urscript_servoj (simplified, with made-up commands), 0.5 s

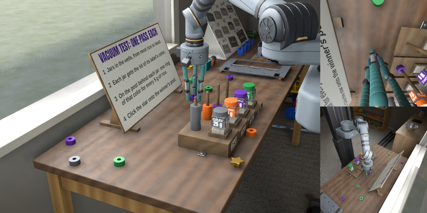R joints -19 60 67 67 -13 53 -12, 567 -257 40, 1 0 -100, -69 -73 -1, 29. Torso joints 773. Base. Camera 71 939 590, 43 -80 -42, -89 -46 -4
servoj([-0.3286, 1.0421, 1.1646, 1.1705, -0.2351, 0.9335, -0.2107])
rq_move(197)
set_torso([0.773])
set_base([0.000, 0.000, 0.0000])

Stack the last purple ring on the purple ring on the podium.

servoj([-0.4655, 1.2403, 0.8137, 1.4744, -0.2555, 0.9950, -0.2894])
rq_move(208)
